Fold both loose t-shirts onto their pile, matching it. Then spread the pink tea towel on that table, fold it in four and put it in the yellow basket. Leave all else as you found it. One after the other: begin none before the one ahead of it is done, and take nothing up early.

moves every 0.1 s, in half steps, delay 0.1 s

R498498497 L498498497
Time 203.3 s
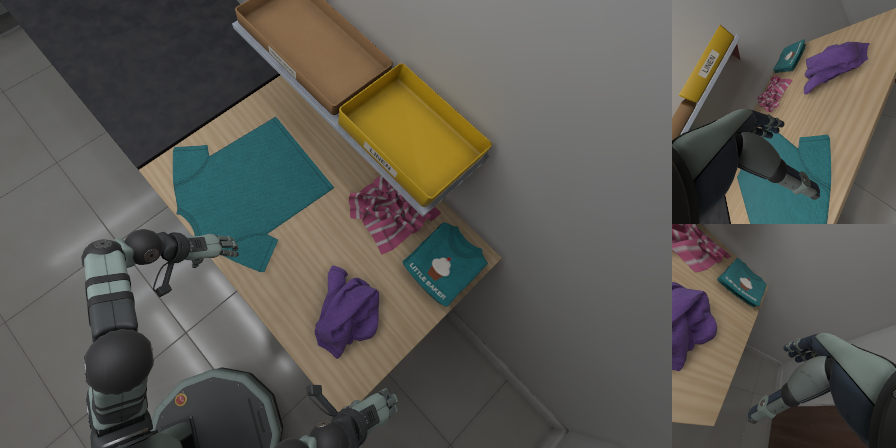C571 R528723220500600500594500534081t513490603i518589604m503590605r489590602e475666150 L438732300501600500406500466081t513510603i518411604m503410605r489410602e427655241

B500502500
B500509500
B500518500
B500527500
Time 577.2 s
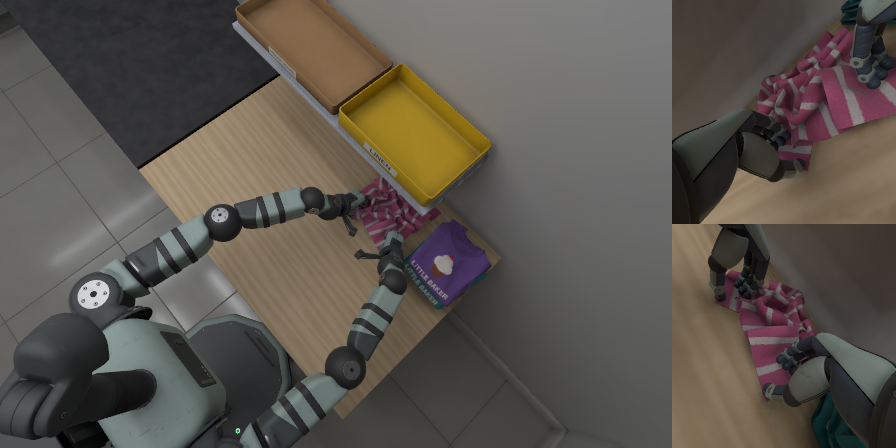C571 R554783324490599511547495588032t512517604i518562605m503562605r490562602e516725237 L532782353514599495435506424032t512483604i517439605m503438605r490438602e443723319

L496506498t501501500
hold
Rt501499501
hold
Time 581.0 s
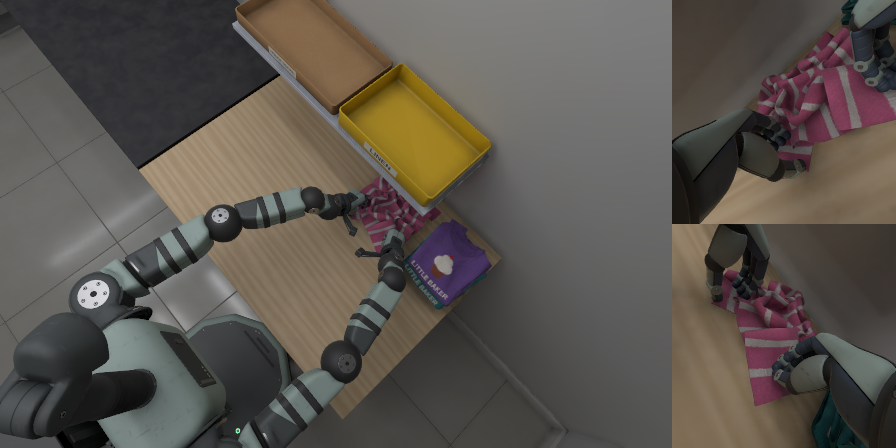C571 R554784325491599511547494588000t513539602i518547605m504547604r490545601e514724240 L532782353514599495435505424032t513483605i517439605m503438605r490438602e444722318

Rt501502500i499497499m500500501r500499501
R496500495t502513495i499491497m500497500r499497500
Rt502516493i499490496m500496499 Lt501501500
Rt500493502i500501501m500501501r499500500
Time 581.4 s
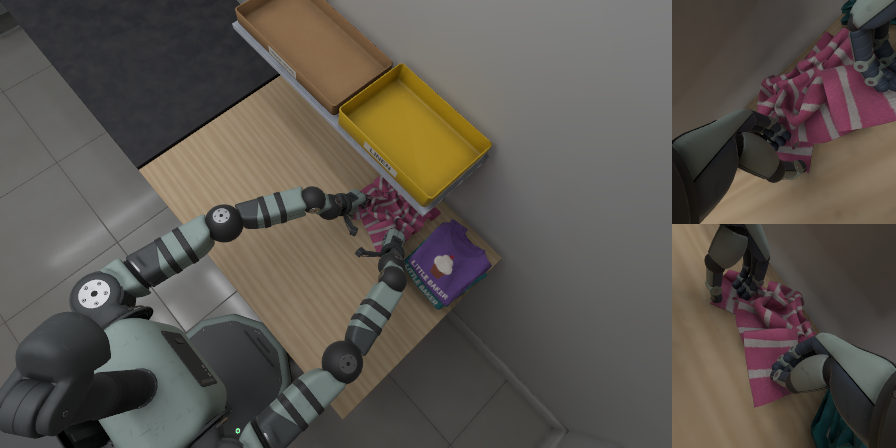C571 R555783326491599511547494588000t513540602i517546605m504545604r489543602e514724240 L532782353514599495435506424033t512484605i517439605m503438605r490438602e444722319

Rr500505500 Lt501500499
Rt500495502m499502501r500502500 Li500499500
Rt500502501i501496500m499498501r500496500 Lt501500500
R496502495t500503501i500494500m500497501r500496500 L496500498
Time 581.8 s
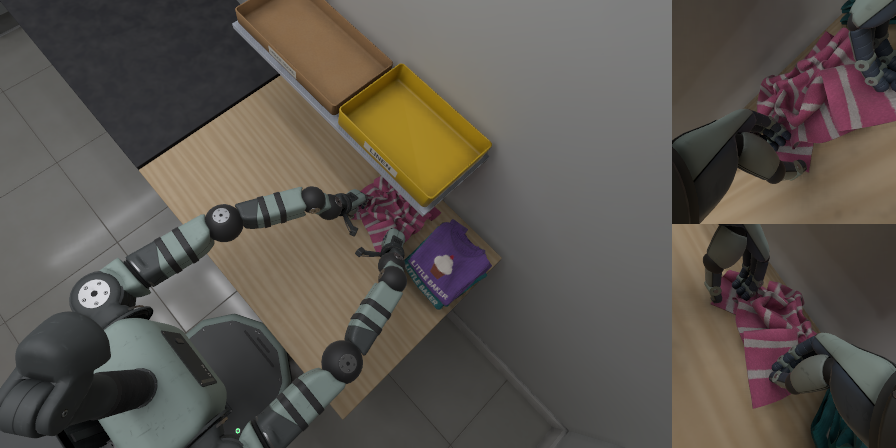C571 R555783326491599511547494588000t513535604i518546606m503545604r489545602e514724240 L532782353514599495435506424034t513484604i517438605m503438605r490438602e444722319

Rt500504500i500494499m500496501r501495500
Rt500505499i500493498m500496500r501496500 L496502498
Rm500495500
Rt501510496i499493497m500499499r500498500 L496504498
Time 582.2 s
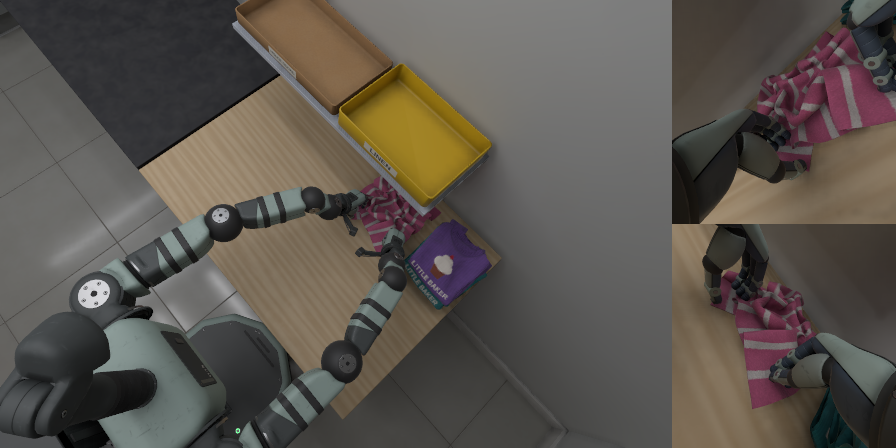C571 R555783326491599511547494588000t512536605i518542606m503540605r490539602e514724240 L532782353514599495435506424033t513484604i517438605m503438605r490438602e444723319

Rt502522491i498487494m501497498
Rt504532484i497480490m501494496 Lt500500501
Rt505531483i498479489
R495504497 L498502497t499500500
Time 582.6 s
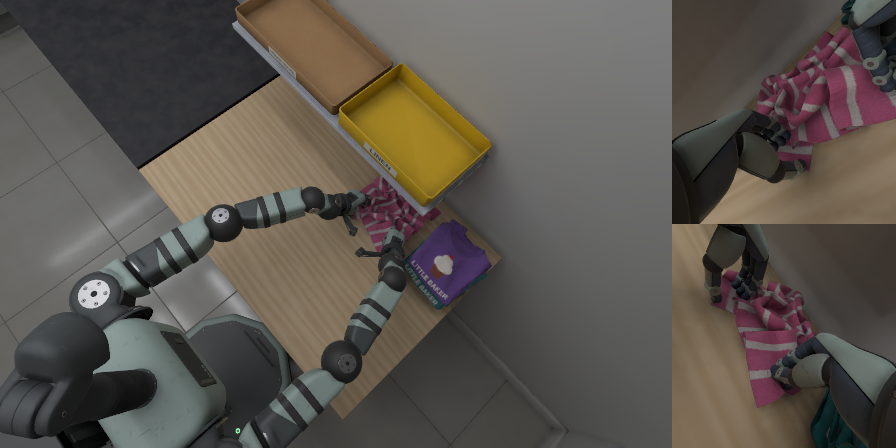C571 R555783325491599511547494588000t512540604i518542605m505540604r490538602e514724240 L532782353514599495435506424033t513484605i517438605m503438605r490438602e444723319

R493504495 Lt499500500
R494504492
R490504485i497481490
R488504479
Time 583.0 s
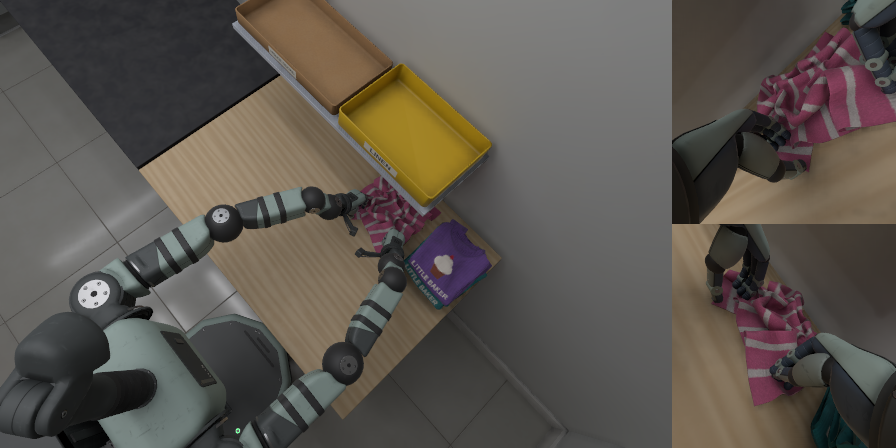C571 R554783325491599511547494588000t512540604i518541605m505540604r490538602e516725237 L532782353514599495435505424033t513484605i517438605m503438605r490438602e444722318

R485504471
R483504465
R481504464
R481504464
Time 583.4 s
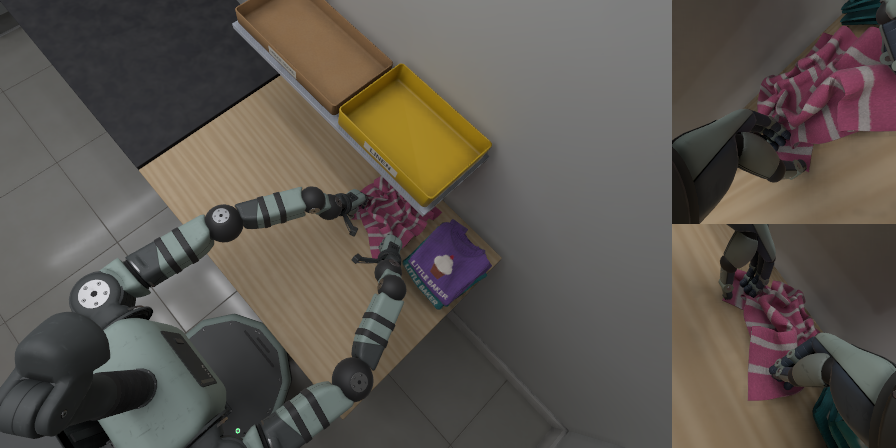C571 R551783319491599511547494588000t512540604i519540605m505540604r490538602e522728227 L532782353514599495435506424033t513484605i517438605m503438605r490438602e444722319

R483504462
R484504464
R484504464
R487504464
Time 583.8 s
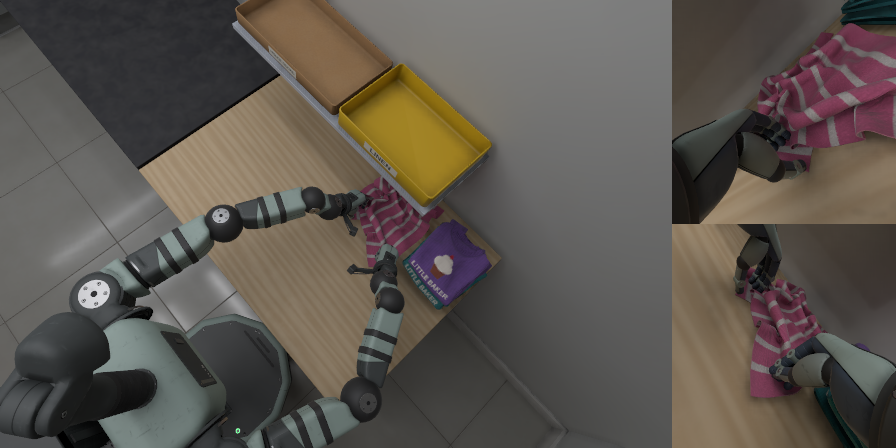C571 R548784312491599511547494588000t512540604i519540605m505540604r490538602e526729217 L532782353514599495435506424033t513484605i517438605m503438605r490438602e444722319

R490504465
R490506465
R491506466
R492508468
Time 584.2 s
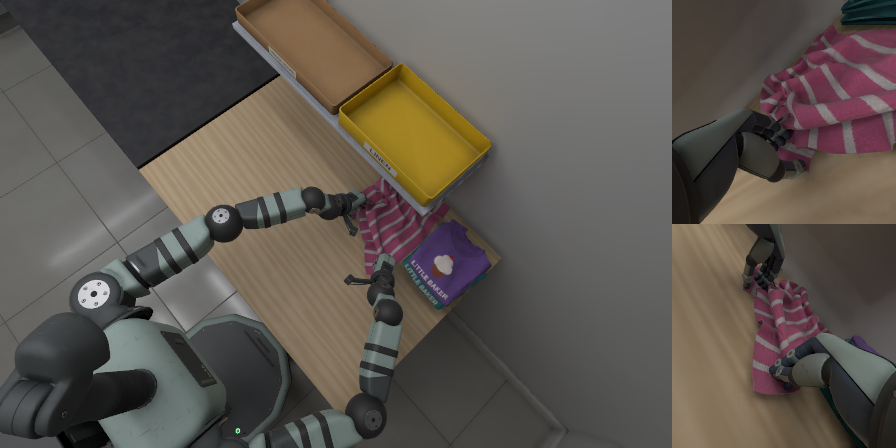C571 R546784305492599511547494588000t512540604i519540605m505540604r490538602e528730210 L532782353514599495435506424033t513483605i517438605m503438605r490438602e444722318

R493508472
R495508478
R496508485
hold
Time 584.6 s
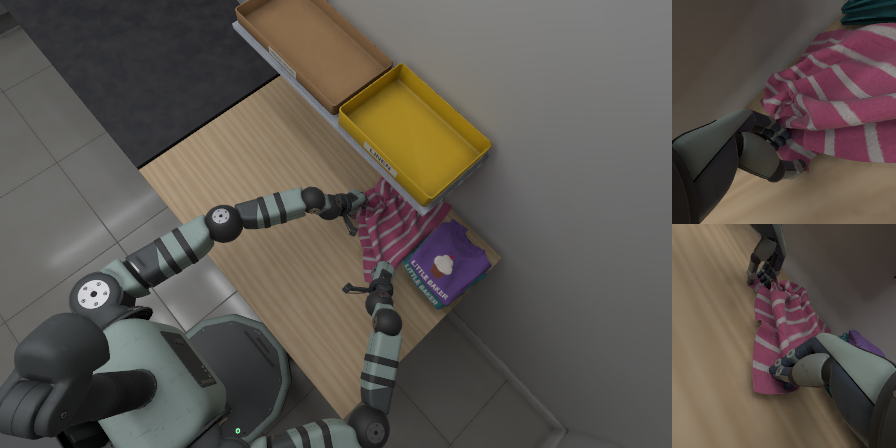C571 R546784301492599512546494588000t512540604i519540605m505540604r490538602e529730206 L532782353514599495435506424033t513483605i517438605m503438605r490438602e444722318

hold
hold
R498502497 Lt500500499
R498496497t504525487i497484492m499494497
R498492497t502510495i499494497m499499499r500504500
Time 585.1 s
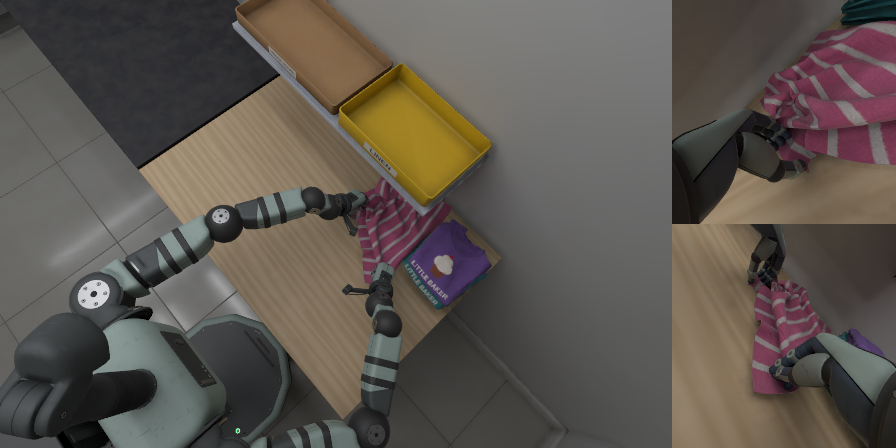C571 R545783300491599511546494588000t512541604i519541605m504540604r490538602e529730206 L532782353514599495435506424033t512484604i517438605m503438605r490438602e444723318

R499490498t501498500i499499500m499501501
R497490500501502502500t501492501i499504500m500505501r500506500 L496502498500500500500
R496492501500504500500t501495501i499501500m500503501r500503500 L496502498498500501500t500500501
R496496501500506500500t501494501i500503500m500506501r500505500
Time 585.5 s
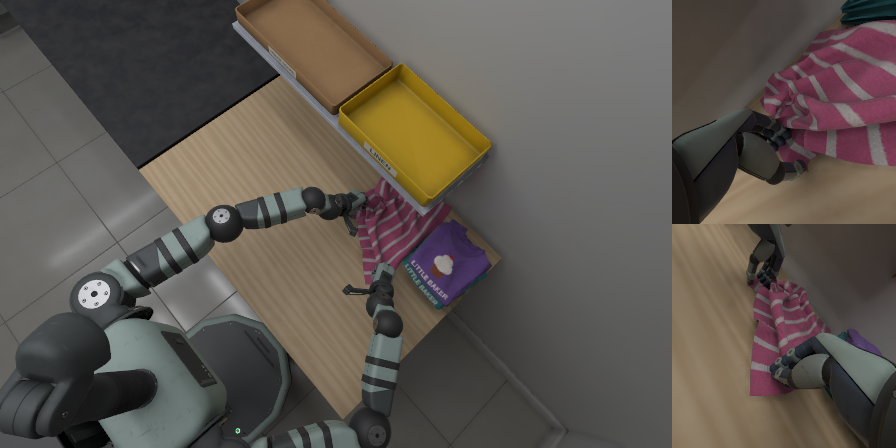C571 R545782300491599511547495588000t512537604i518544606m503542605r490543602e529729205 L532782353514599495435505424033t512484604i517438605m503438605r490438602e444722318

R494498502498506501500t501498500i499500499m500502500r500502500 L496502498498500501500m500499500
R491498502498504501500t500495500i499503500m500504500r500504500 L496502498497500502500
R491496502498506501500t500499500i500501500m500501500r500501500
R493498501498506501500t500496500i500504500m500504500r500504500 L495502497498500501500
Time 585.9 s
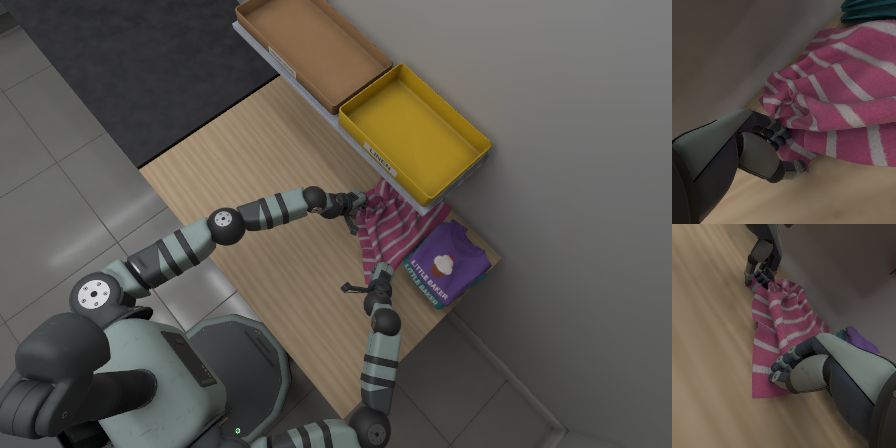C571 R544782300490599511551496586001t513532605i517546605m503547605r490547602e529729206 L533782353512599493435503424033t512484605i517438605m503438605r490438602e446722315

R493498501498504501500t500499500i500502500m500501500r500501500 Lm500499501
R493504501498504501500t500495500i500505500m500504500r500504500 L493502498498502501500
R496508501t500493500i500507500m500507500r500507500 Lt501500500
R497508500t500490500i500509500m500510500r500508500 L495504497498500501500
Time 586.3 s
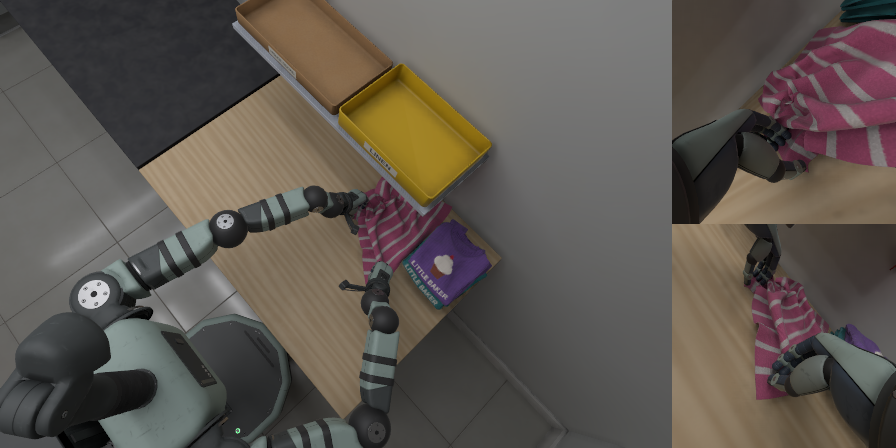C571 R543783300490599510554497584011t512527605i518551605m503551605r490552602e529729207 L533782353512599492434502425033t512484605i517438605m503438605r490438602e447721314

Rt500489500i500511500m500511500r500511500
Rt500489500i500511500m500511500r500510500
Rt500489500i500511500m500511500r500511500
Rm500507500 Lm501498502
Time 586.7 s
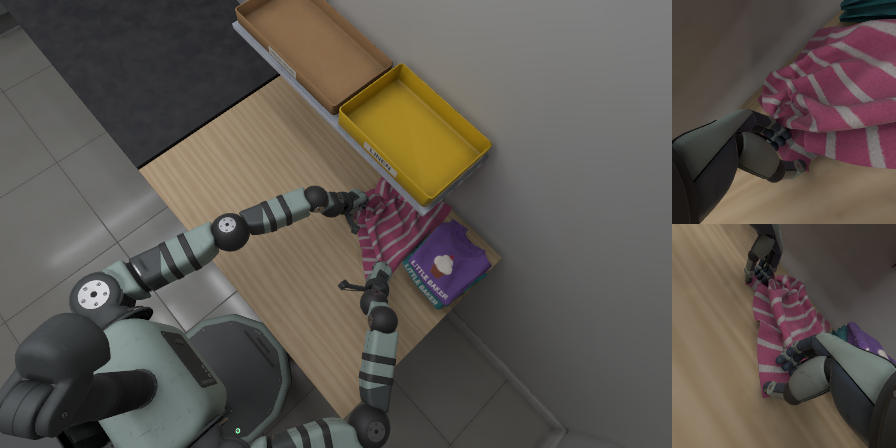C571 R543783300490599510554497584035t512516605i518563605m503563605r490563602e529730207 L533782354511599492435502424033t513484605i517438605m503439605r490438602e448721313

Lm501497502
R501500502
hold
R500498503 Lm500497501
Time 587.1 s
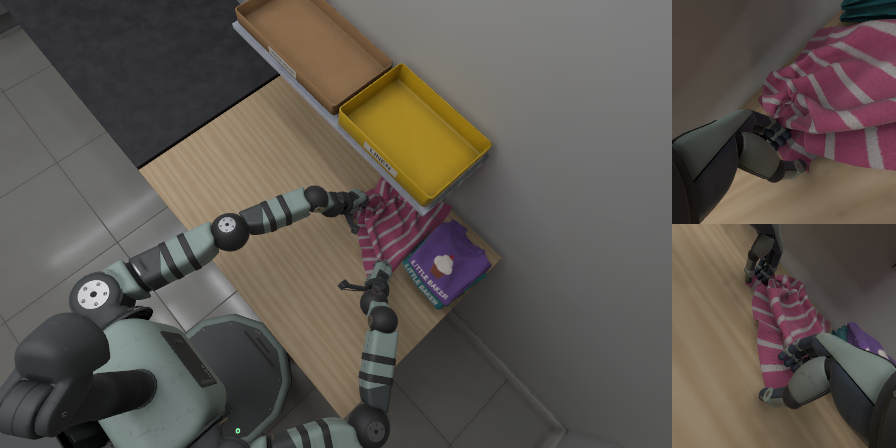C571 R544783300490599510554497584046t512510605i518569605m503569605r490568602e529730207 L533782354511599492435502424033t513484605i517438605m504439605r490438602e448721313

hold
Lm499496501
hold
R497502500
R497506500 Lm500496502
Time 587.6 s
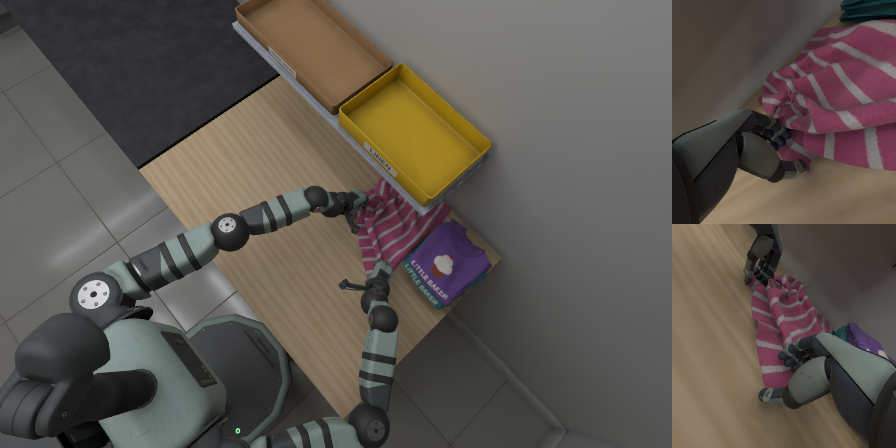C571 R544783301490599510554497584046t512510605i518569605m503569605r490569602e529729208 L533782353511599492435502424033t513484605i517438605m503439605r490438602e448721313

R497508500 L493506498
R497510500 Lm500495502
L493508495
R497512500
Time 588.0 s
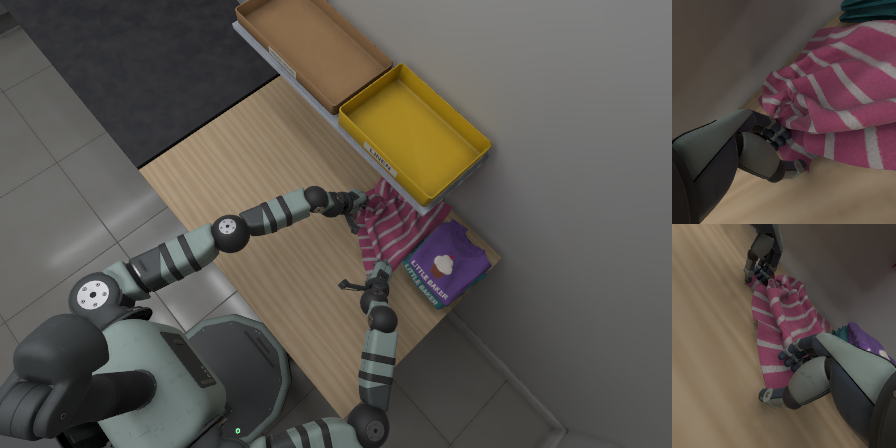C571 R544783301490599510554497584046t512510605i518569605m503569605r490569602e529730208 L533782353512599493435502424033t513484605i517438605m503438605r490438602e448721312

Rt501500500
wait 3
Rm500501501
R497510500
hold
Lm500495502
hold
Rt501501500
Rm500502501
hold
Rt502502500 L495508497499500498500
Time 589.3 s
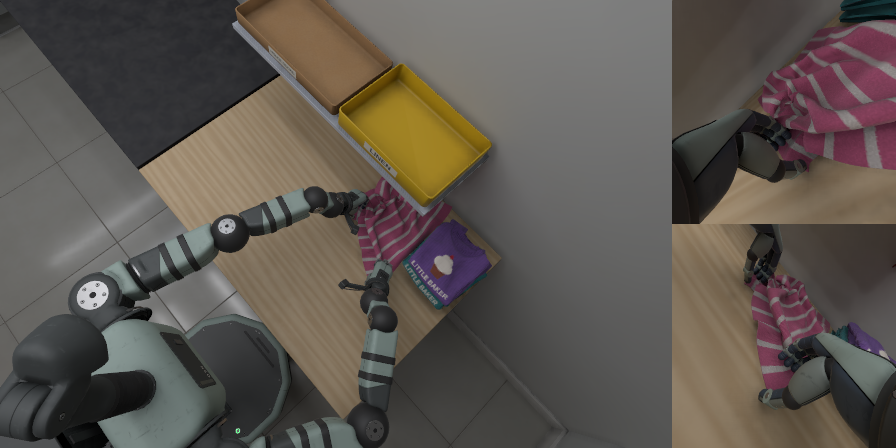C571 R544783301490599510554497584046t512509604i518569605m503568605r490569602e529730208 L533782353512599493435502424033t513484605i517438605m503438605r490438602e448721312

R497512500 L495508497500500497500
L494508499
Rt501502500i500499500m500500501r500497500 Lt500498500i500501500m500499500r500502500
Rt501509500i500496500m500498500r500494500 Lt500493499i500504500m500502500r500505500
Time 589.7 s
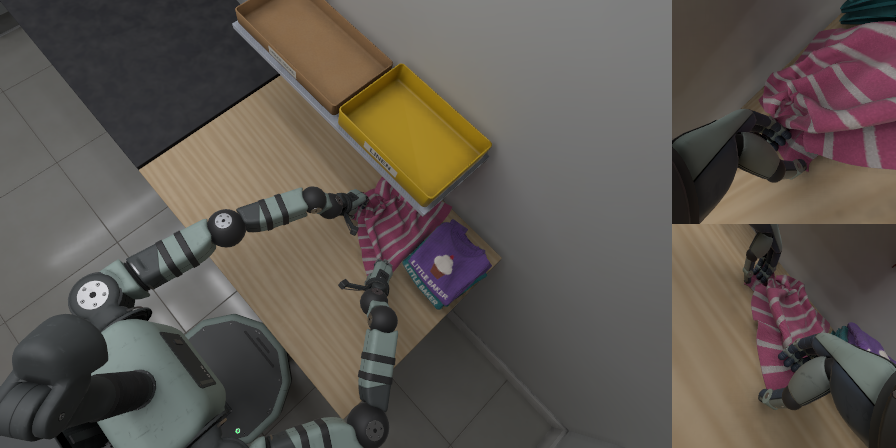C571 R544783301490599511554496584046t513509604i518569605m503568605r490568602e529730208 L533782353513599493435504424033t513483605i517438605m504438605r490438602e446722316

Rt501515498i500492499m500496499 Lt500488498i500506499m500504499r500505500
R497510500t501519497i500491499m500495499r500496500 L496508498t500487497i500507499r500504500
Rt501522495i500489498m500492499r500497500 L496508498t501488497i500507498m500505499r500503500
R497508500500500500500t500508499i500495499m500494500r500495500 L495508497t500494499i500504499m500504500r500503500
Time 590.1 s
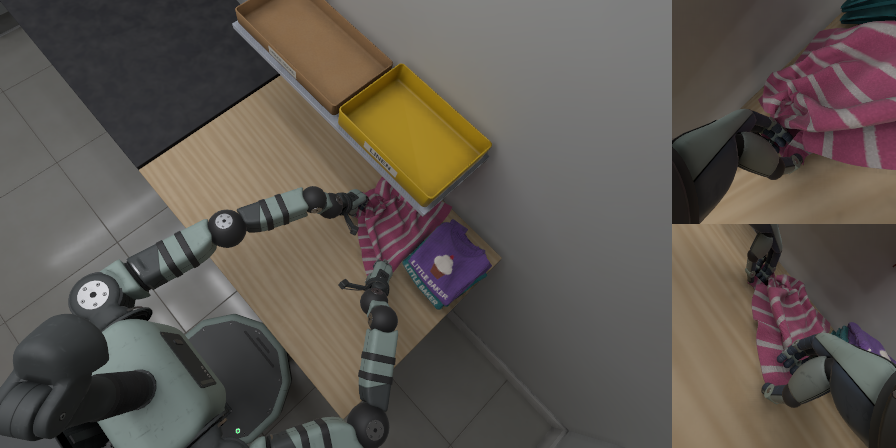C571 R544784301490599510554497584021t514527602i518558604m504563604r490562602e529730208 L533783354513599493435504424014t514470602i517446604m504442604r490444602e446722315

R496510498t499498502i500499501m500496501r500495500 Li500502500m500503500r500503500
Rt499493503m500498501r500494500 Lt500501501r500504500
Rm500498501r500495500 Lt500503501i500500501m500501501
R496512498m500498501r500496500 L495508497t500504501i500499501r500503500
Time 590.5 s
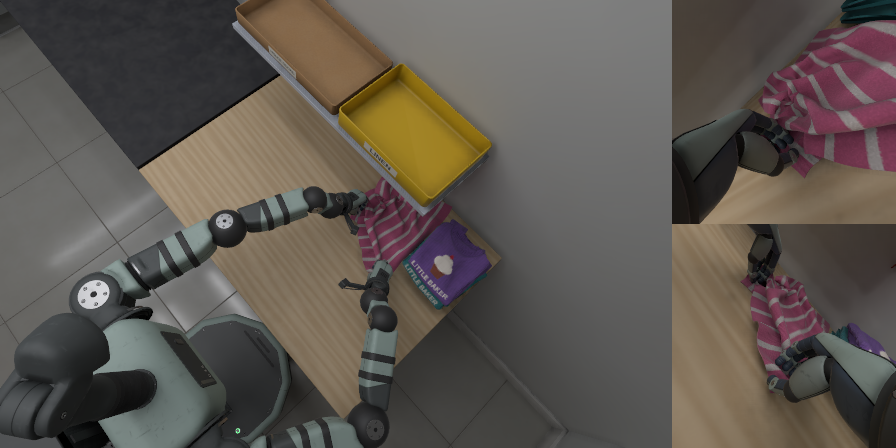C571 R544784302491599511554496584018t513527603i518557605m504559604r490556602e529730208 L533783354513599494435504424010t514468602i517448604m504444604r490447602e446722315

Rt500496501r500498500 Lr500501500
Rt500494501i500501500m500501501r500502501 L495510497t499504501i500498500r500498501
Rt499492501i500502500m500502501r500506500 Lt499506501i500498500m500499501r500496501
Ri500503500m500503501r500507500 Lt499506502i500498501r500495501
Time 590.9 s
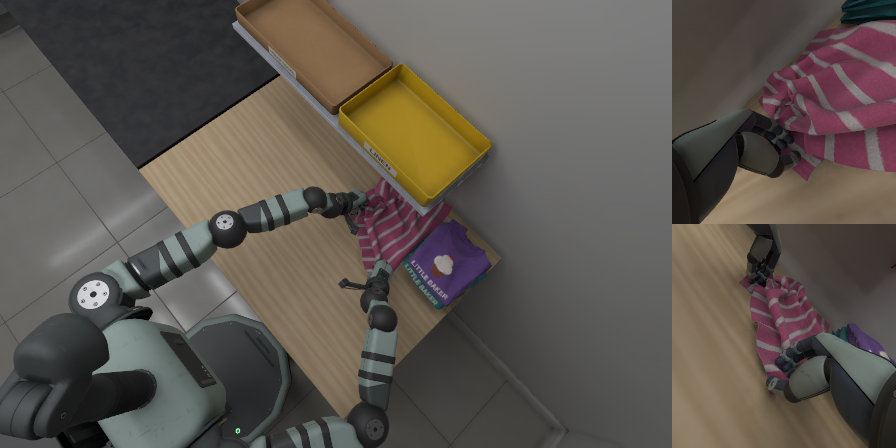C571 R544784302490599511554496584020t513525603i518558605m504558604r490556602e529730208 L533783354513599494435504424015t513473603i517446605m504446604r490448602e447722315

Rt499492501r500506500 Lt499506502m500498502r499494501
Rt499492502m500503501r500502500 Li500499500
Rt500498501i500499500m500501501r500497500 L495510497t500502501i500502500r499500500
Rt500503500i500496499m500499500r500494500 Lt500497499i500505499m500500501r500505500
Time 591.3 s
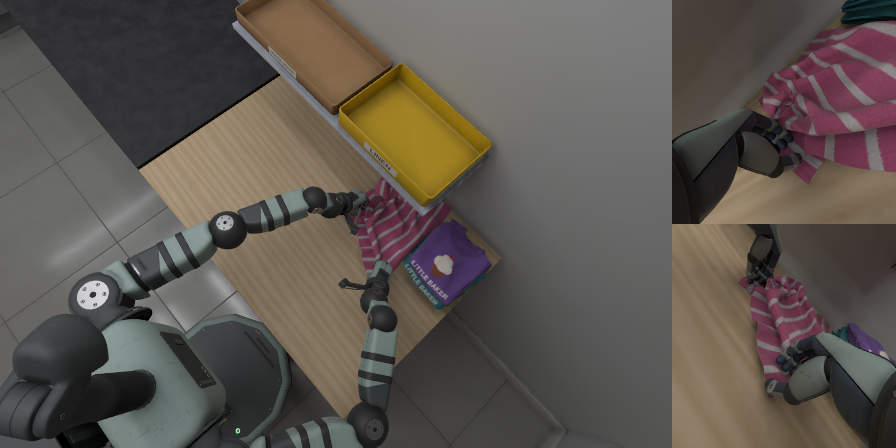C571 R544784302490599511555496584024t513523603i518560605m504559605r490561602e529730208 L533782354513599493435504424017t513474604i517444605m504445605r489443602e447722314

Rt500509498i500493499m500498500 L495510497t500494499i500506499m500501500r500507500
R499512498t501510498i500494499m500497500 Lt500496499i500503499
Rt501515495i500492498m500495499r500498500 Lt500494498i500503499m500501500
Rt501513496i499492498m500495499r500498500 Lt500495498i500503499m500501500r500502500
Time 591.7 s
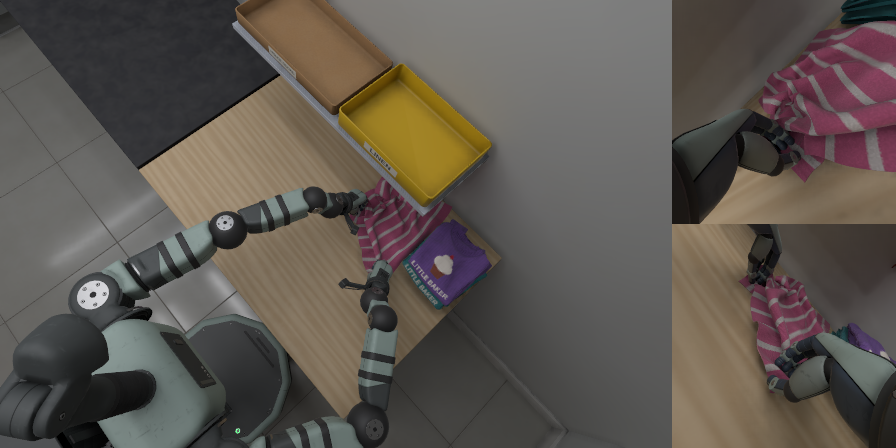C571 R544784302490599511554496584011t514531602i518553604m504557604r490555602e529730208 L533782354513599493435504424009t513470603i517450604m504447604r489450602e447722314

R498512497t501513495i499491498m500494499r500498500 Lt501491497i500505499m500502500
Rt501508497r500497501 L493508498t501488496i500507498m500503500
Rt501511495i500490497m500495499r500496501 Lt502483492i500510496m500505499
R496512498t501510496m500496500r500496501 L495508497t502487494m500505499r500501500
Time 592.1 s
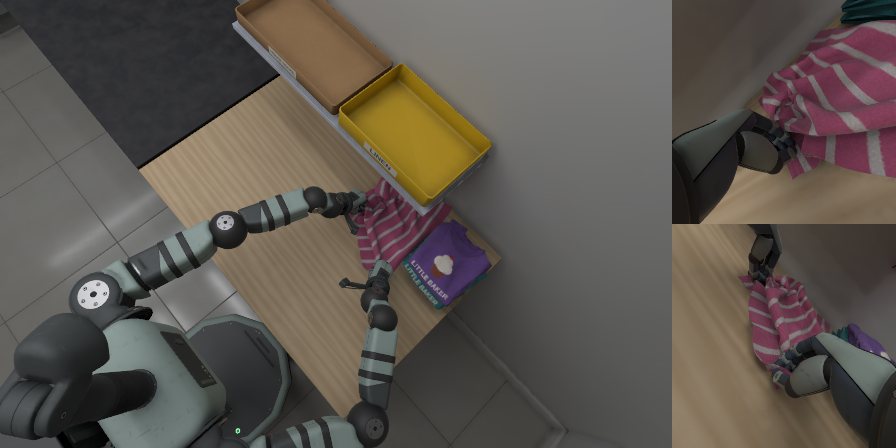C571 R544784302491599511554496584000t514538600i517550604m504550603r490552602e529730208 L533783354513599493435504424000t513459600i518454603m504450603r489452602e447722314

Rt502514494i500488496m500495499r499496500 L495508497t502487494i499510496m500505499r500502501
Lt503490495
Rt502517491i499485494m500495498r500497501 Lt503488494i498512495m500504499r500502501
R498512497 L495510497i499512495
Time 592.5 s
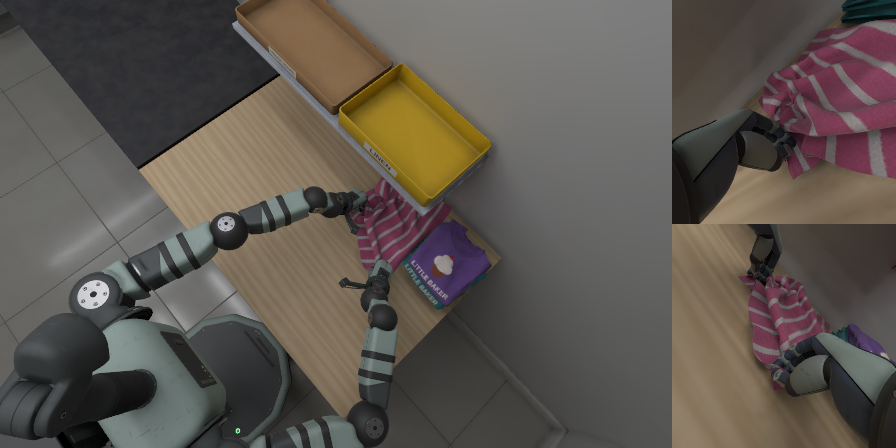C571 R544784302491599511554496584000t514539601i518550605m504549603r489548601e529730209 L533783354513599494435504424000t512457599i518454604m504452603r490454602e447722314

Rt502518490m500494498 Lt504486493i500514494m500505498r500501500
R496514498i500484493 Lt504485492m500506498
Rt502519490 Lr500501501
Ri499483493r500500501 Li496506497
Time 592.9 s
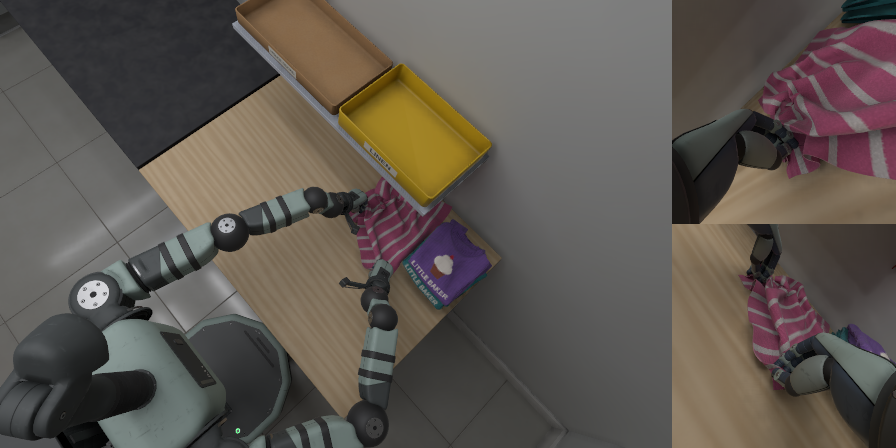C571 R545784303491599511554496584000t514539601i519550605m503547603r490545601e528730209 L533783354513599494435504424000t513454598i520462601m503453603r490457601e448722313

R498512497m501494498 Lt503488493i496505498m501507498
Lr500500501
Rt504519489r499500501 Li498508496
Rt504520489m500494498
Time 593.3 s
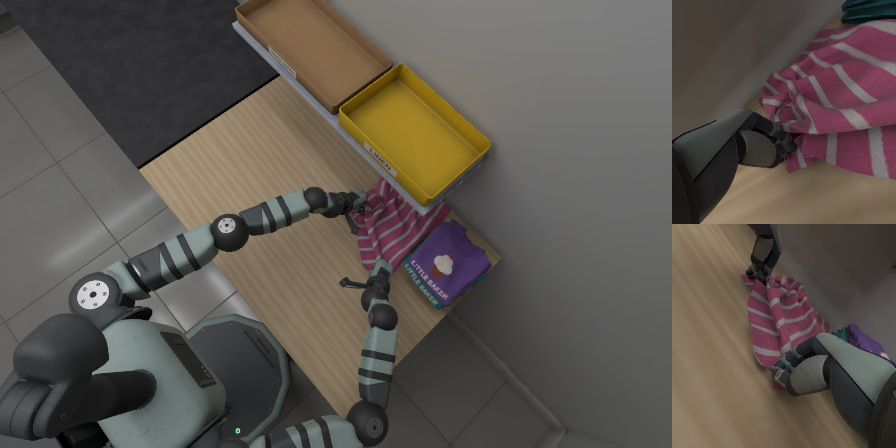C571 R545784303491599511554496584000t512539601i515550605m504547603r490544601e528730209 L533783354513599494435504424000t512452598i517463601m503454603r490458602e448722313

Lt504489493
Ri502483493
Li498506497
hold
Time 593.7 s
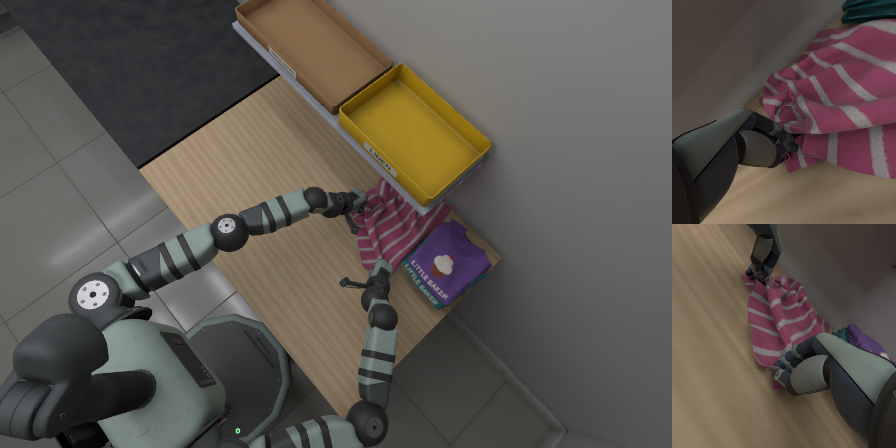C571 R545784303491599511554496584000t513539601i519549605m503547604r489543601e528730209 L533782354513599494435504424000t513452598i518463601m503454604r490459602e448722313

hold
hold
R495500497r500501501 L492496496
R493486498 L486480496
R492466499m501493497 L479460496499504498500
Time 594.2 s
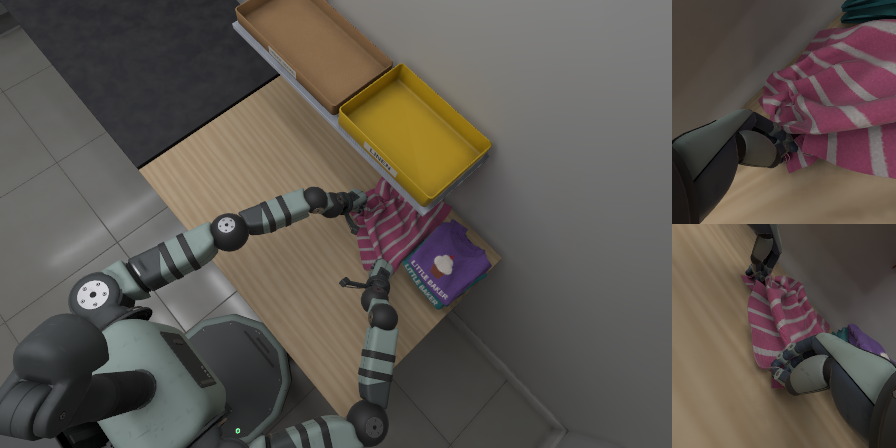C571 R544783302490599510554497584000t514539601i520548605m503547604r489544602e529729209 L533781354512599493435503424000t512452598i518463601m503454604r490458602e446721316

R486448498502500499500t502514493i497488495m500495498 L469446494502506496500
R480440498503502498500t501506498i497493498m500498500 L454440490505510496500r500501500
R480442498503502498500t501505498 L443440486505512496500
R482444499503502498500t501506498r500499500e503484500 L441444483502514496500
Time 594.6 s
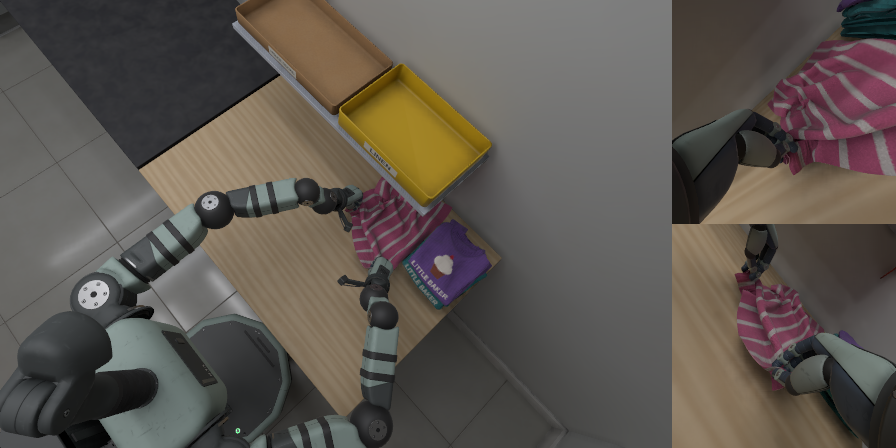C571 R542773302491599512555495583000t513538602i518549605m503547605r489544603e530723208 L526771352514599494431506428000t512452598i518463601m503454604r490458602e432716331

R482444499505502496500m500497499e501488502 L442444485502514496500
R478444497505502496500 L443444486505512496500e442488536
R478440497505500496500 L443440486505510493500
R476440496508500497500t502507497 L443442489505510493500m501507497
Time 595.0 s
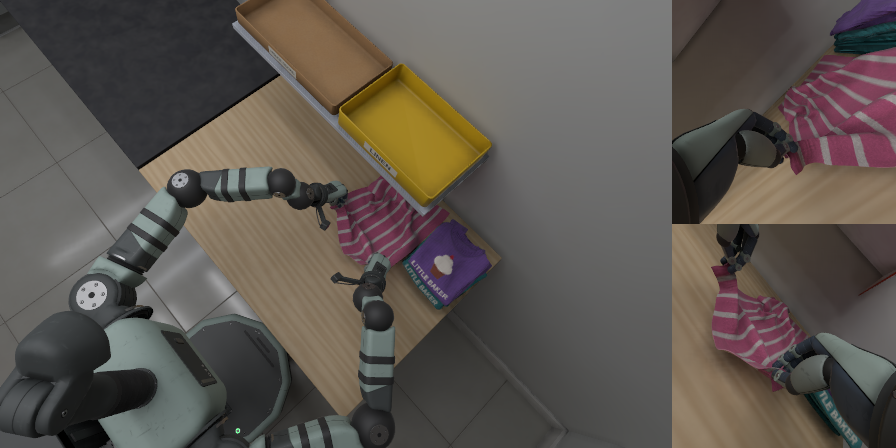C571 R537759302494599516556490582000t512538602i518548605m503547605r489544603e530719208 L512758349518598496424511435000t512452598i518463601m503454604r490459602e417713339

R476442496508502497500i500492497 L443442489505510493500
R476440496506502495500 L447440488505510493500
R475438497506500495500 L450442489503508495500
R476436496506500495500e497454500 L453438489503508495500e459484510
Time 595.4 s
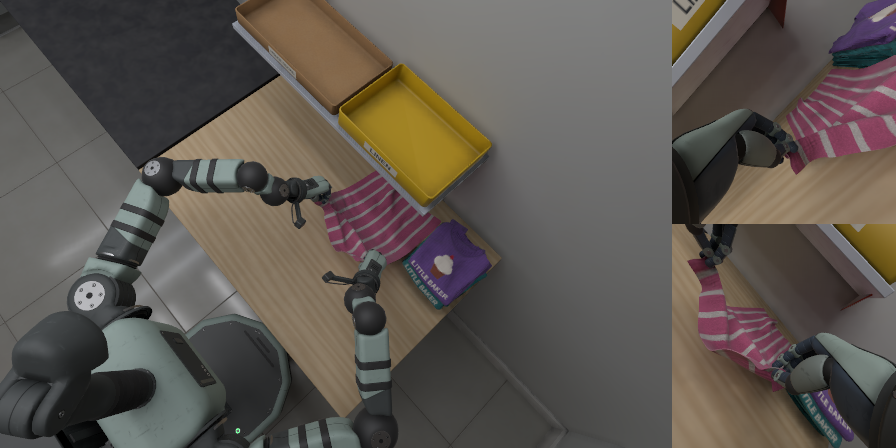C571 R533748302497598520556485581000t513538602i518548605m503547605r489544603e530712208 L502747347522598498421516441000t512452598i518463601m503454604r490459602e405708344

R477436493506500495500e495440494 L454436488505508493500e462480507
R478436492506502495500e494438489 L459436487505508493500e461468503
R480432491509502495500e493444491 L463432486507506492500e462462500
R481432489508500494500e490446487 L466432486507506492500e462458497
